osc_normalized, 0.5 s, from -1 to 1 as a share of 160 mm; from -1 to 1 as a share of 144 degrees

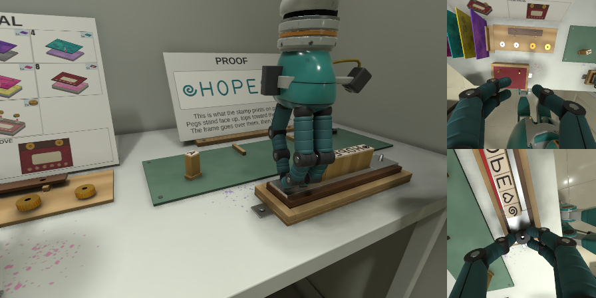R 385 -228 850, -1 1 -100, -98 21 1, 16, tips 0 -17 145, 12 15 146, -12 16 146. L 436 137 1057, 0 0 -100, 0 -100 0, 34, tips 0 26 145, 12 -25 146, -12 -25 146. Base. Camera 185 -39 990, 84 -39 -38, -42 -91 0

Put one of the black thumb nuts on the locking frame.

[0.002, -0.008, 0.076, 0.000, 0.000, 0.000, 0.65, 0.000, -0.060, 0.018, 0.000, 0.058, 0.011, 0.000, 0.055, 0.011, -0.098, -0.524, -0.231, 0.000, 0.000, 0.267, 0.57, 0.000, -0.009, -0.003, 0.000, 0.011, -0.001, 0.000, 0.011, -0.001, 0.000, 0.000, 0.000]
